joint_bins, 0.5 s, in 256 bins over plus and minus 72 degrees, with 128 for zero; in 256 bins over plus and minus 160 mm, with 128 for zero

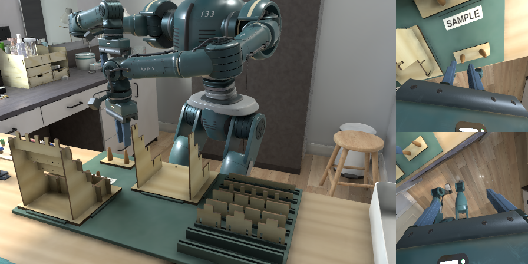R joints 87 59 -72 138 -80 101 -100, 298 -198 242, 1 0 -100, 0 -100 0, 110. L joints 82 13 -95 86 83 -83 60, 455 0 98, 0 1 -100, -25 -97 -1, 28. Torso joints 414. Base. Camera 1035 727 487, -73 -57 -38, -61 79 -1

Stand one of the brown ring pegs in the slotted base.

128 128 128 128 128 128 128 255 126 127 127 126 126 130 128 75 128 128 128 128
